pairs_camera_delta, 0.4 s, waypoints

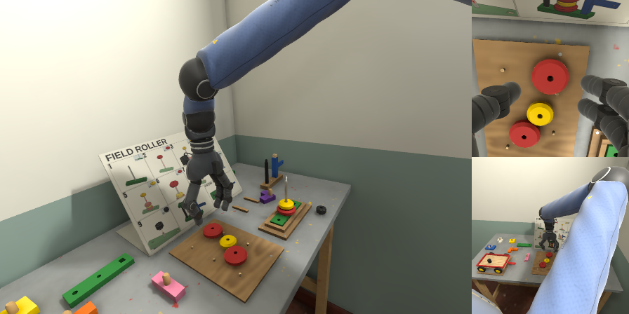R -72 151 623, 7 95 32, 61 -29 74, 66, tips 0 -45 176, 15 43 178, -15 44 178. Base. Camera 423, -7 -94 -32

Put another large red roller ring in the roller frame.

position x=+3 y=+56 z=+18 rotation rx=-0.1 ry=-0.5 rz=-0.1 grip=+1 thumb thumb_x=+0 thumb_y=+0 thumb_z=+0 index index_x=+0 index_y=+0 index_z=+0 middle middle_x=+0 middle_y=+0 middle_z=+0 | base forward=+0 left=+0 turn_left=+0.0
